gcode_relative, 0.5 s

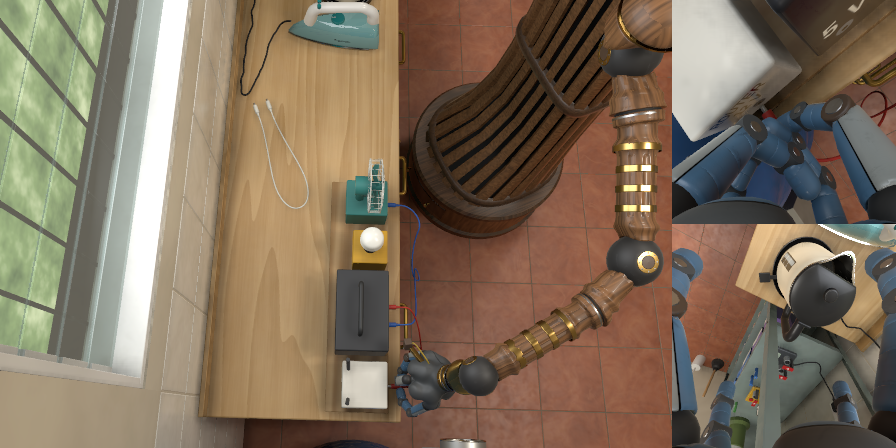R 333 -508 346, 5 0 -100, 75 -66 4, 195, tips 0 -110 179, 109 0 179, 0 109 179, -109 0 179. L 774 670 41, 46 -19 -87, -38 -92 0, 4, tips 0 1 162, -26 0 111, 1 -23 165, 16 0 142. Base. Camera 960 671 1560, -13 -28 -95, -92 39 1

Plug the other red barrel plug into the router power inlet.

T1 G91 G1 X-0.3 Y0.0 Z0.1
T2 G91 G1 X4.2 Y-2.8 Z-0.5 A0.0 B0.0 C0.0 S0.0
